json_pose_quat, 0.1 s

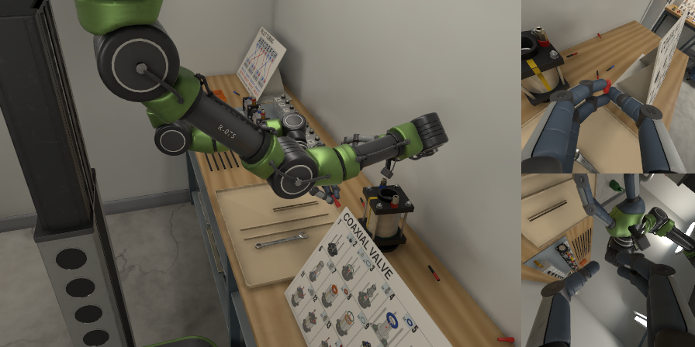R 602 -4 1183, -62 69 -36, -69 -27 67, 24, tips 0 -21 146, 12 20 147, -12 20 146. L 532 -60 1077, 41 -74 -53, -80 -57 18, 0, tips 0 6 145, 12 -10 146, -12 -4 145. Base. Camera 79 -917 1780, 24 80 -55, 96 -28 1
{"right": {"position": [0.602, -0.004, 1.183], "rotation": [0.009, -0.562, 0.603, 0.566], "gripper": 0.024, "thumb": [0.000, -0.021, 0.146], "index": [0.012, 0.020, 0.147], "middle": [-0.012, 0.020, 0.146]}, "left": {"position": [0.532, -0.060, 1.077], "rotation": [0.291, 0.797, -0.361, 0.387], "gripper": 0.000, "thumb": [0.000, 0.006, 0.145], "index": [0.012, -0.010, 0.146], "middle": [-0.012, -0.004, 0.145]}, "base": [0.000, 0.000, 0.000]}

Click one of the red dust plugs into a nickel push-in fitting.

{"right": {"position": [0.589, -0.024, 1.195], "rotation": [0.052, -0.535, 0.534, 0.653], "thumb": [0.000, -0.021, 0.145], "middle": [-0.012, 0.019, 0.146]}, "left": {"position": [0.537, -0.022, 1.145], "rotation": [0.321, 0.716, -0.314, 0.534], "thumb": [0.000, 0.001, 0.142], "index": [0.012, -0.002, 0.143], "middle": [-0.012, -0.002, 0.143]}}
